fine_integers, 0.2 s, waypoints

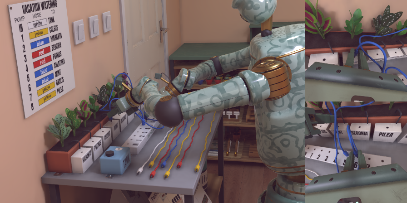R 598 -75 66, 73 29 -62, 37 -93 0, 12. L 708 37 98, 79 -25 -56, -30 -95 0, 12. Base. Camera 106 1557 632, 26 -92 -29, -96 -26 -6
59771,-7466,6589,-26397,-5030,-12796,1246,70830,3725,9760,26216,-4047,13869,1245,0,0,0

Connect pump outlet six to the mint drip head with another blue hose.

59832,-7469,6419,-26395,-5031,-12802,0,70791,3824,9372,26219,-4039,13868,0,-17,1,-2
